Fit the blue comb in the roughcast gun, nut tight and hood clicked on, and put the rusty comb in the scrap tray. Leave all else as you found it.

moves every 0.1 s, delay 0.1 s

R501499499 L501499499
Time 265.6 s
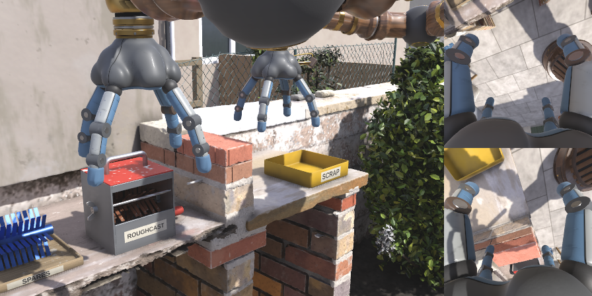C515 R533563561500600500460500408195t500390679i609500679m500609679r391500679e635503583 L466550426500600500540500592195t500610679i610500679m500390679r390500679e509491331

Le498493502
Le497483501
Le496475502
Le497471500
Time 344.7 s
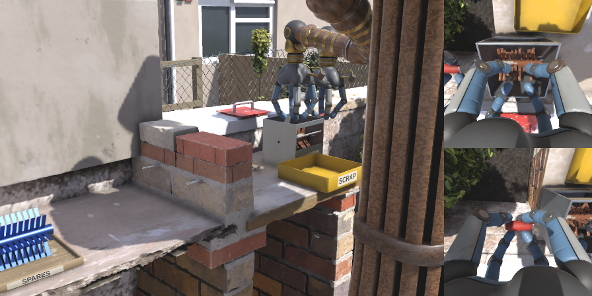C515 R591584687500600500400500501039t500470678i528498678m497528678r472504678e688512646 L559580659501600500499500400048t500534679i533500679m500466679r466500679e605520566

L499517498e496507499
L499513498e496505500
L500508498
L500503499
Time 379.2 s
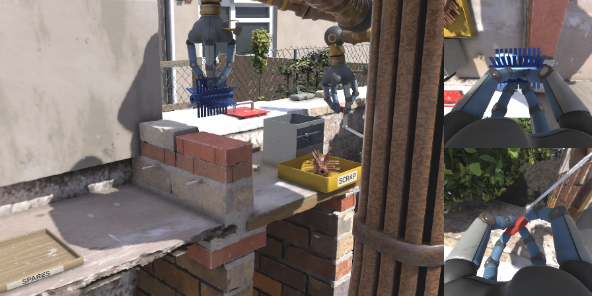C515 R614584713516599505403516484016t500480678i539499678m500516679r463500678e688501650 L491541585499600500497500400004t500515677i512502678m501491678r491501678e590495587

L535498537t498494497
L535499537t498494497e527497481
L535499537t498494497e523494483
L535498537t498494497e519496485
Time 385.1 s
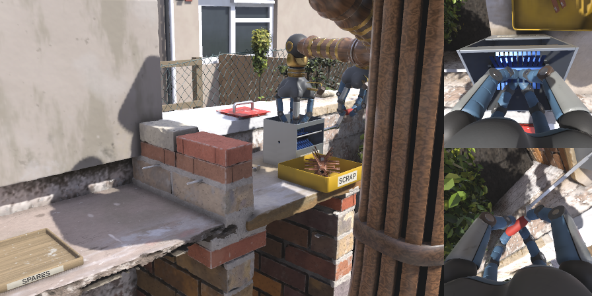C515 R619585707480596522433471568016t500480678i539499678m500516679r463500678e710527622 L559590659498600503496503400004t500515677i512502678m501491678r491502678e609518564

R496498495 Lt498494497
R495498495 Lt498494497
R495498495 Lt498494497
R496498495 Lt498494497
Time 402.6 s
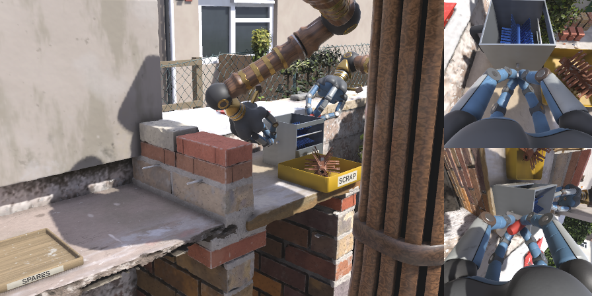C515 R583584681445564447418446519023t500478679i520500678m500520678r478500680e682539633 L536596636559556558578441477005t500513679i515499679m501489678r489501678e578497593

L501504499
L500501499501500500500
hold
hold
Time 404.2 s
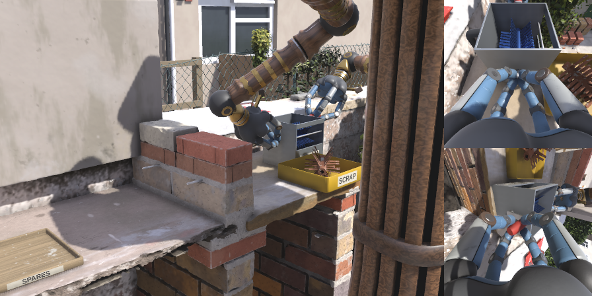C515 R582584681445565447418446520023t500478679i522500678m499521679r479500680e682539633 L539597639560554558577441476005t500513679i515499679m501489678r489501678e579496592

hold
hold
L500498499
L501497500501500499500
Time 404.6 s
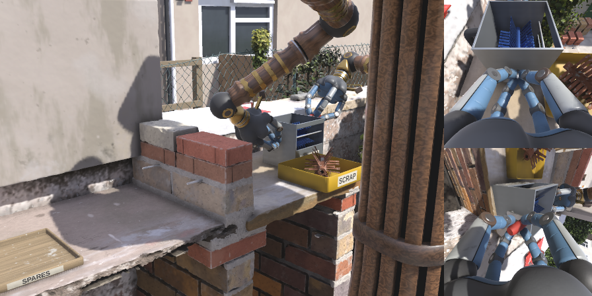C515 R582584681445565447418446520023t500478679i522500678m499521679r479500680e682539633 L540599640561554558577440476005t500513679i515500679m501489679r489500678e579497592

L500499499505500496500
L499502498508500492500
L498503498509500490500
L498502498509500490500
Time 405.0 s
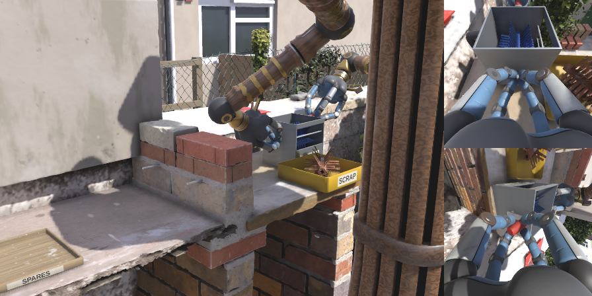C515 R582584681445565447418446520023t500478679i522500678m499521679r479500680e682539633 L540599640565544562572437471005t500513679i514499679m500489679r489501678e573502594

L500502498506500494500
R498500499 L501500499
R493500505t500504498m502497499r506499497
R486502513 L501500500
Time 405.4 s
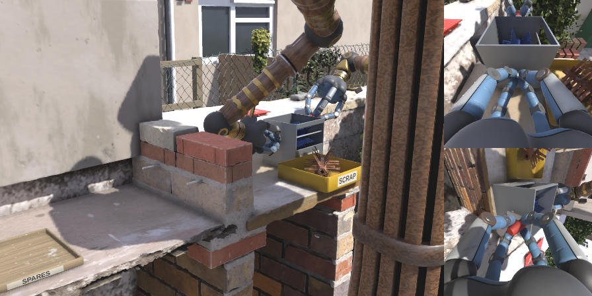C515 R582584681445565447418446520023t500478679i522500679m499521679r479500680e681539634 L540599640567535565567434467005t500513679i515500679m500489679r489501678e569504594

R478511521
R474520524e463489523
R479531519e465493517
R488540511t500503498i495500499m503495498r505502498e470501509
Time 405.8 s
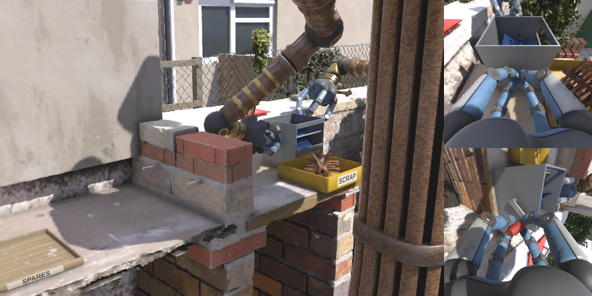C515 R572591691445564446418446519023t500478679i523500679m499521679r480499679e667535642 L540599640567535565567434467005t500513679i515500679m500489679r489501678e569504594

R499544500e481510500
R508542491e493515492
R517536481e508518484 L500499499
R524528473m502497498r503499498e521519478 L500499499
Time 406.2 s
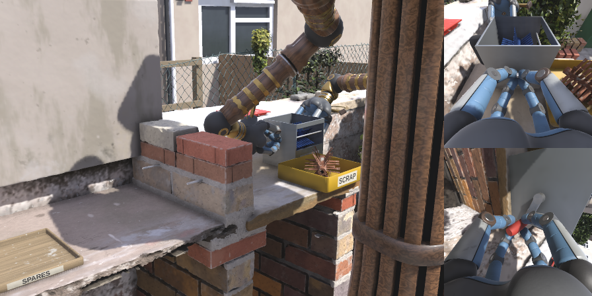C515 R573610690445564447418446520023t500478679i524499680m499521679r481501679e664542638 L540599640567535565567434467005t500513679i515500679m500489679r489501678e570504594

R529515468
R532502466
R530487467i494502497m504494498
R526474471t500501500i494503497m504494497r503501499e532505477
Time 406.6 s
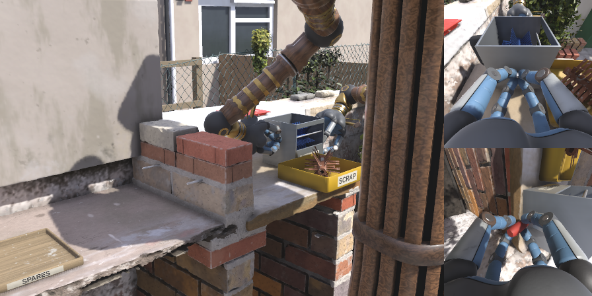C515 R586616677444565448418446520023t500480678i523499680m498523680r480499679e680550623 L540599640567535565567434467005t500513679i515500679m500489679r489501678e569504594

R519463478e526497487
R512456486i495501498m504493497r505502498e518492496
R502454497e509487509
R493455507i497499499r507501496e500483520
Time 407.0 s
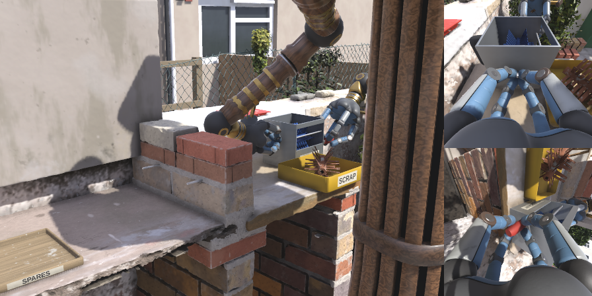C515 R593602669445565448418446520024t500478679i520502678m500522679r477500681e689550618 L540599640567535565567434467005t500513679i515500679m500489679r489501678e569504594

R483460517i499498499m500496498r508499495
R475469525t500504498i500498500m499498499r508498496
R470483529
R468496531e466482534
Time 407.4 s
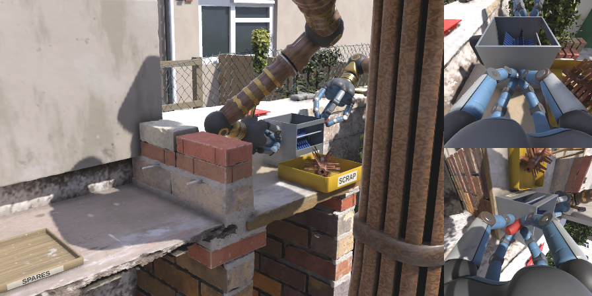C515 R587585676445565447418447519023t500476680i520500678m500519678r478502680e686542628 L540599640567535565567434467005t500513679i515500679m500489679r489501678e569504594

R471512529e465485529 L500499499
R476524524
R484526515
R492521507i495501498m504496499r504499498
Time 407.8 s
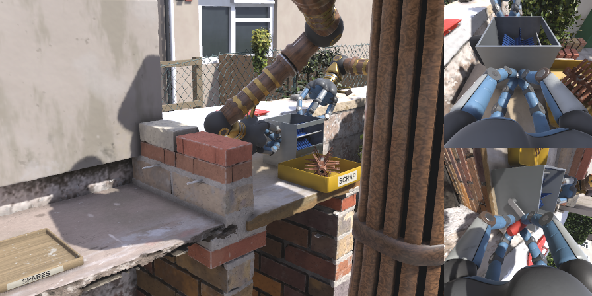C515 R574589689445564446418446519023t500478679i523499680m498521679r480500679e671536640 L540599640567535565567434467005t500513679i515500679m500489679r489501678e570504594

R498512501r504500498
Rm505495498
R500499498
hold
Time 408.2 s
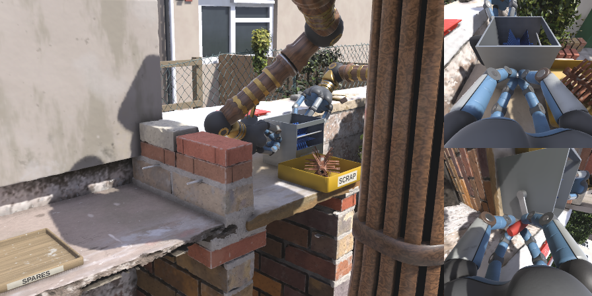C515 R572595692445564447418446520023t500479679i523499680m499522680r480499679e667537641 L540599640567535565567434467005t500513679i515500679m500489679r489501678e570504594

hold
hold
R500500498
hold
Ri494502497r503501498
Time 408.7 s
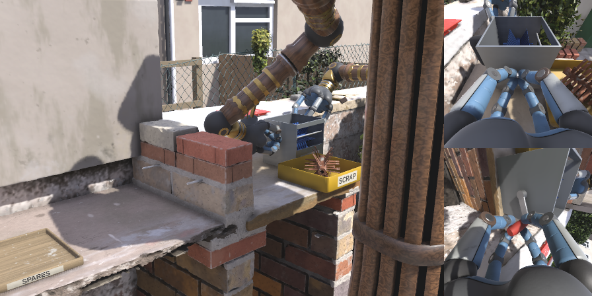C515 R572595692445565447418446520023t500479679i523499680m499522680r480499679e667537641 L540599640567535565567434467005t500513679i515500679m500489679r489501678e570504594

hold
hold
R498508500
R498519501
R501531497
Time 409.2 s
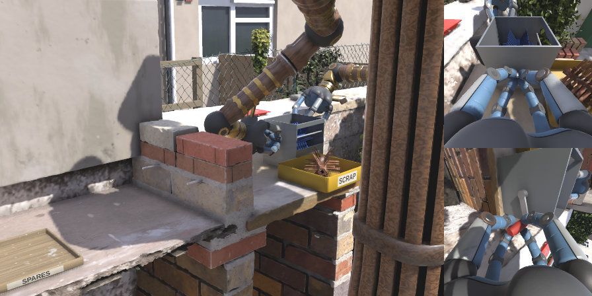C515 R571598692445565447418446519024t500478679i522501679m499522680r479500679e664538641 L540599640567535565567434467005t500513679i515500679m500489679r489501678e570504594

R506538492e491509496
R515536483i496498498m501494497e504513489
R523528475e518518480
R528516469e528520474
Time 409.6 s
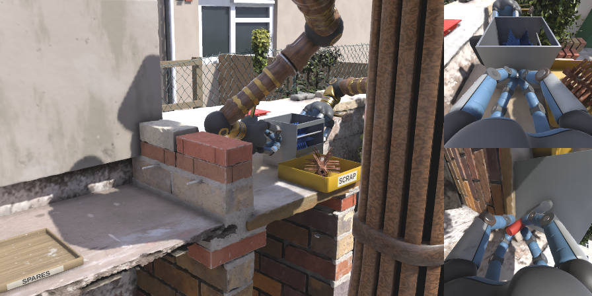C515 R576614687445564447418446520023t500478679i523501679m500521679r479501679e668544635 L540599640567535565567434466005t500513679i515500679m500489679r489501679e570504594

R531504467m503495497r502500499e533517471
R530489468i493501498e534512471
R527476470500499500500m503494498r504500499e532507475
R521465477i494501498e526500483
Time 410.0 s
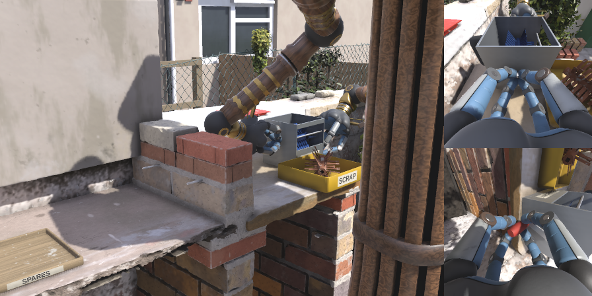C515 R588615675444565448418446520023t500480678i523499679m497522679r480500678e680550624 L540599641567535565567434466005t500513679i515500679m500489679r489501679e569504594

R513458485i496500498m503494497r506500497e519494493
R503454496i496500498r506500497e510488506
R494454505m503495498e501484517
R484459515i498500499m501497499e491481527
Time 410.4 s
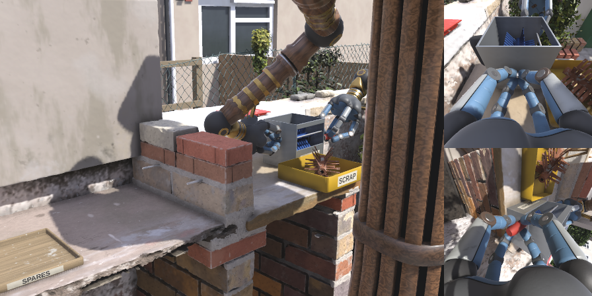C515 R593598669445565448418446519023t500478679i521500678m498521679r478500680e690549618 L540599640567535565567434466005t500513679i515500679m500489679r489501679e569504594

R477468523m500498499e482480533
R472481528e474481535 L500499500
R469493531t500504498i499499500r507499496e468482533
R469508530e463486529
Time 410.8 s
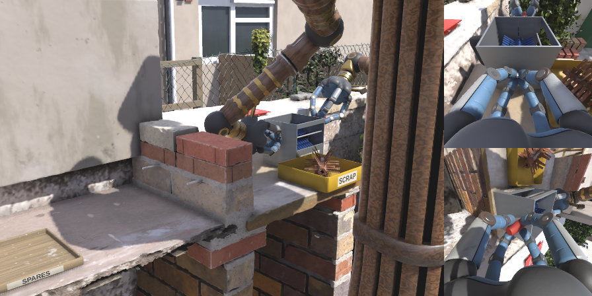C515 R583584681446565447418446519023t500477679i521500678m497520678r478500680e680538635 L541599641567535565567434467005t500513679i515500679m500489679r489501679e570504594

R472520527e462491523
R479532520e465497516
R487540513t500504498i496500498m502499500r506499498e470502508
R497543503t500504498i495500498r505499498e479508500
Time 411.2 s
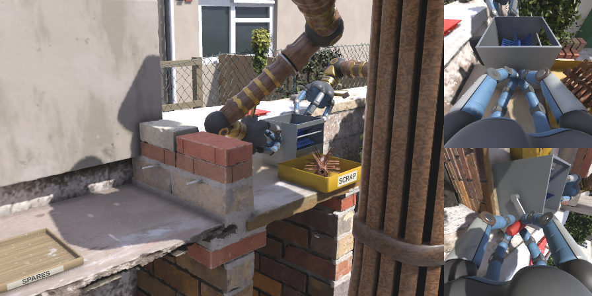C515 R572593691445564446418446519023t500478679i523499680m497521678r480499679e667536642 L540599641567535565567434467005t500513679i515500679m500489679r488501679e570504594

R505543493i494500497e491513493
R515538483r504501498e505517486
R523530475i494502498m503495498r502501499e517520479
R528518469t500499500i494503498m504493497r502502499e527520473
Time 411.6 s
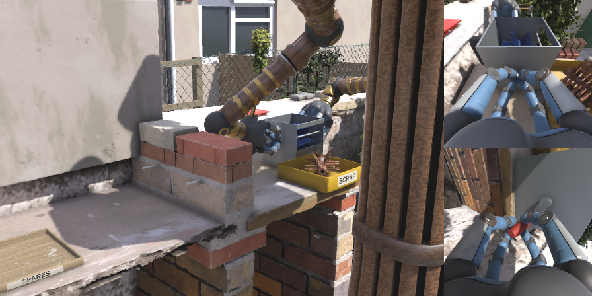C515 R575613688445564447418446519022t500481677i522497679m495523680r482498678e666544636 L540599641567535565567434467005t500513679i515500679m500489679r488501679e570504594

R530506466e533518470
R530491467m505494497e534513471
R528479469t500501500m505494497e532508474
R522468476e527501481
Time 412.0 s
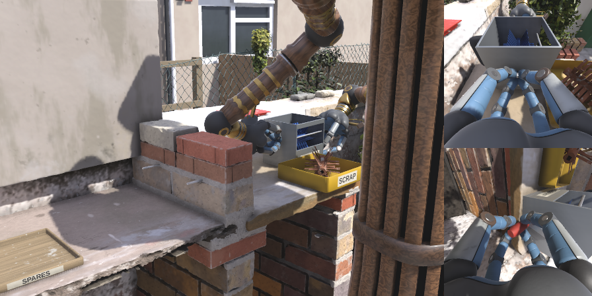C515 R587615676444565448418446519023t500480677i522498679m496522680r480500679e679550624 L541599641567535565567434466005t500513679i515500679m500489679r488501679e570504594

R515459484e520495491
R505455493i496500498m503495498e511490504
R496454503i497499499m501496498r507500497e504486514
R486460514503499504500i499498499e496487517
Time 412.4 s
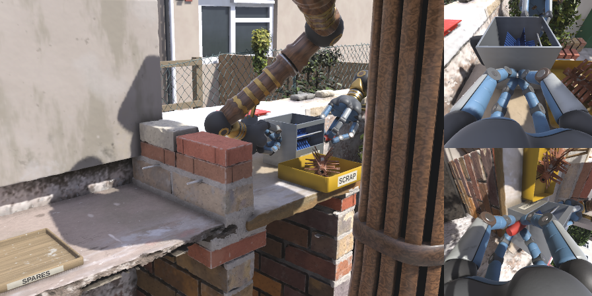C515 R593596669445565448418446519024t500478679i520500678m498521679r477500680e690548620 L541599641567535565567434466005t500513679i515500679m500489679r488501679e570504594

R479469520508499508500r508499496e492492514 Lt500498499i496502498
R480481519511500511500e493500505 Lt500499499i499501499m500501499r501500499
R485491514513500511500m501498500r504500498e496507495 L499500499t500501500i501500500m500499500r499500500
R493495506515502506500t500501500i498501500m501500500r501500500e503509487 L500501498t500501500i501500500m500498500
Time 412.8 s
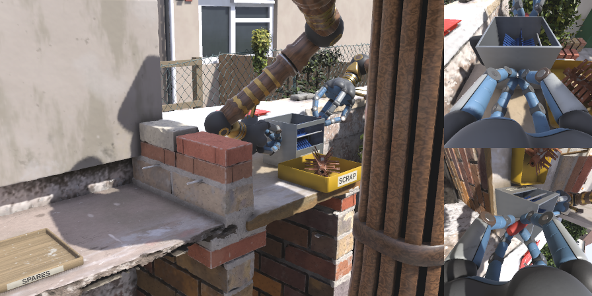C515 R586585678437564456425435511023t500478679i523497679m497521678r480499679e688547622 L540599641567535565567434466006t500514679i516499679m501489678r488502679e569504594

R498497499516504501500t500499500i499501500m500501500r498501501e511508482 L500502496t500502500i502501500m500497500r498499500
R500498496516505498500t500498500i500501500m500502500r498501501 Lt500502499i502501499m500497500r497498500
R500498495516505497500t500500499i498501499m501499500r500501500 L499501498t500505499i505501499m500493500r492498500
R500498496516505497500t500500499i499501499m501500500r500500499 Li505501499m500493501r490498501
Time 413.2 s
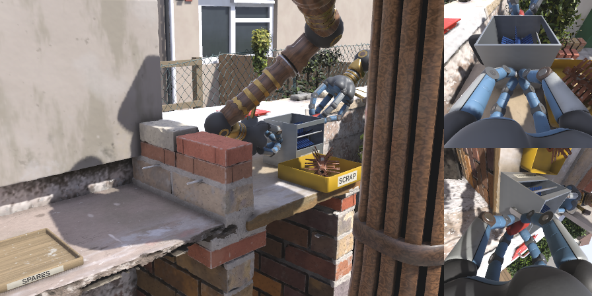C515 R584585679435571472427432500026t500476679i524497680m496522679r477500680e692550615 L541600640567535565567434466010t500516679i519499680m501486678r487502678e569505594

R500498496515506497500t500497500i503501499m501503499r497500499 Li504501499r490497501
R501498495515506497500t500492500i508502499m502508499r491499499 L500499499i500501500r492497501
R501498495515507498500t500492499i508503499m503509499r491499498 Li498500500r498499500
R500498495515507498500t500496500m502506500r494500499 Lr502500500
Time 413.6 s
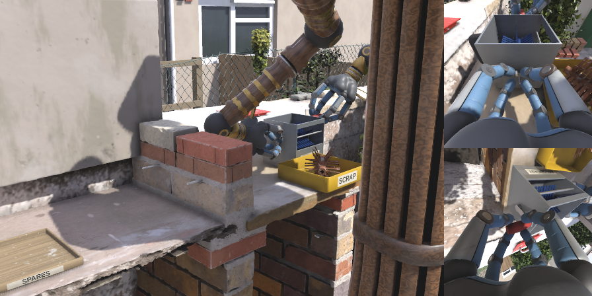C515 R585584678437577496423437490033t500472679i527498679m497525678r474500679e696555605 L540600640567535565567434466021t500521678i523500679m501480679r477499679e569505594

R500499495514507498500t500501500i501501500m501502501r499500500 Lr503501500
R499499497509504499500
R499499498i498500501
Ri499500500m501499500 Lr501500500
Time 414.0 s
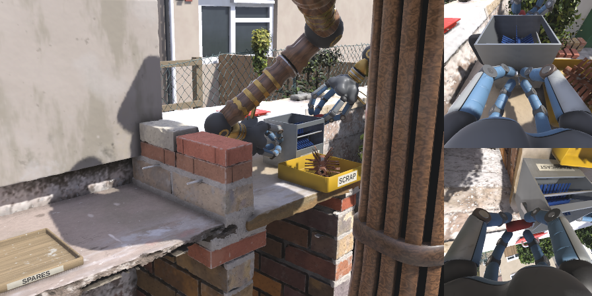C515 R585584678439577517421441485042t500470679i531500678m499531679r469500679e696560593 L540600640567535565567434466021t500521678i521500679m501480679r478500679e569505594

Rt500503499i497500499m501496499r504500499
Rt500506498i493500497m500492497r508500497
Rt500515493i480500490m500479490r521500490
Rt500524487i468500480m500467480r532500480 L500499498
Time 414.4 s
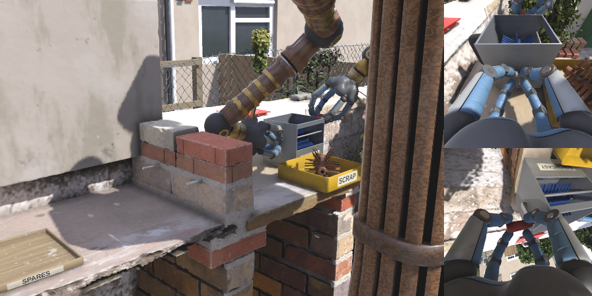C515 R585584678439577517421441486036t500472678i528500678m500527678r472500678e697560593 L540600640567535565567434467021t500521678i521500679m501480679r479500679e569505594

Rt500521488i474501484m501474484r529499482
R499498499499500499500i480506488m506479487r527497483
R495498502495500494500t500521487i480510488m509477485r530495480
R492497506490500489500t500524484i477510485m509473482r534494476
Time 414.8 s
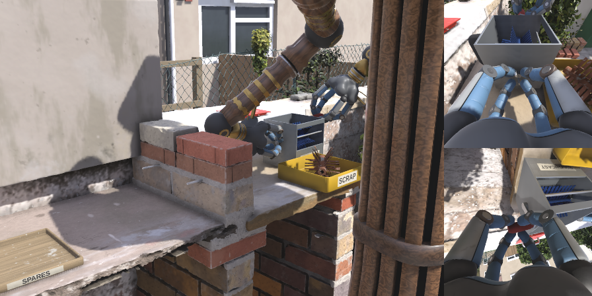C515 R585584678440579515420442487022t500477677i518494672m494519673r477503676e696558598 L541600640567535565567434466021t500521678i521499679m501480679r479500679e569505594

R490497508488500487500t500525483i475511483m510472480r535493474
R490497508487500487500i475512483r535492474 Li499502500
R490497508488500487500t499525483i476513484m511472481r534490475 Li499503500
R490499508488500487500t499525483r533488476
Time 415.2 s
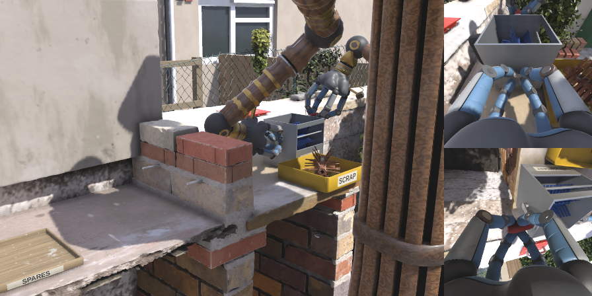C515 R582584681456590498410456497022t500477676i518494672m494518673r479505675e689546622 L540600640567535565567434467021t500521678i522498679m501480679r479502679e569505594

R490500508488500487500t499525483i476514484m512472481r533487476 Lr500497500
R490501507488500487500t499525483i476515484r533486476e472472540 Li498505499r501496500
R491502507488500487500t499525483i476516484m513472481r533485475
R491503507488500487500 Li497506499r501495500
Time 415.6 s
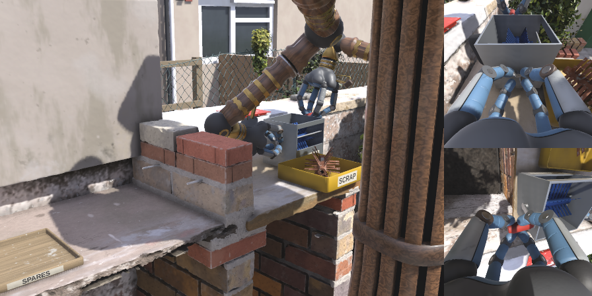C515 R579585684472594482404472503022t500477676i518493672m494518673r479505675e680537635 L540600640567535565567434467021t500521678i522497679m501480679r479503679e569505594

R491504507488500487500t499526482i476518483r533483475 Li497507499r501494500
R491505507488500487500t499526483i476519484m514473482r533482475e461472529 Li497508499r501493500
R491506506488500487500t499526482m514473481e459466529 Lr502492500
R493506506489500488500t498526482i476520483m515473481r533480474e458469524 Li496510498
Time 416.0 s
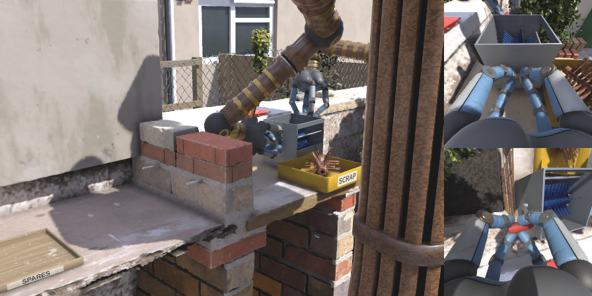C515 R575587688490592463401492506022t500477676i518494673m494518673r479505675e664526649 L540600640567535565567433467021t500521678i522496680m501480679r478504679e569505594

R495504503494500493500t498526482i476521483e472482513
Rt498526482i475522483m515473482r532479475 Lr502489499
Rt498526482i475523483m516473482r532478475 Li495512497
Rt498527482i475524483r532477475 Li495513497r502488499
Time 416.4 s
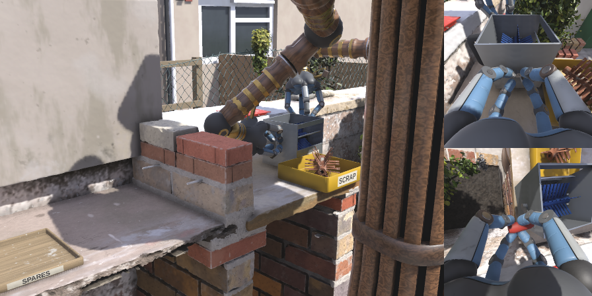C515 R573588689500588453400503506022t500477676i518493673m495518673r480505674e653518655 L540600640567535565567433467021t500521678i522494680m501480679r479507679e569505594

R500502498500500498500t498527481i475525482r532476474 Li495514497r503487499
R499504500497500495500t498527481i475526482m517473482r532475474e482491506 Li495515497r503486499
R497506502494501492500t498527481e469484510 Lr503485499
R496507502493501491500t498526482e460486509 Li494516497
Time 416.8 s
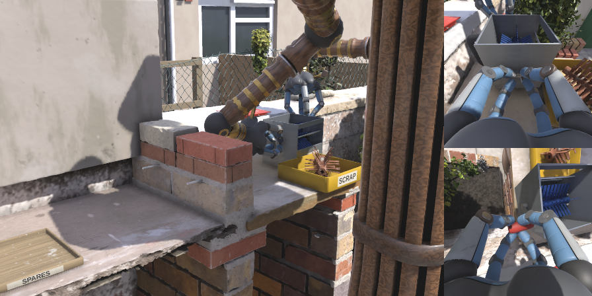C515 R573588690502587451400506506022t500477676i519493673m495518673r480505674e650516656 L540600640567536565567433467021t500521678i522494679m501480679r478507679e569505594

R497507502494500492500t498526481i475527481m517474482r531475475 Lr503484499
R498505500496500494500t498527481i474527481m518474482 Li493518496r503479498
R500504499499500497500t498527481 Lr503477498
Rt498528480r530475476 Li492519495r503476498
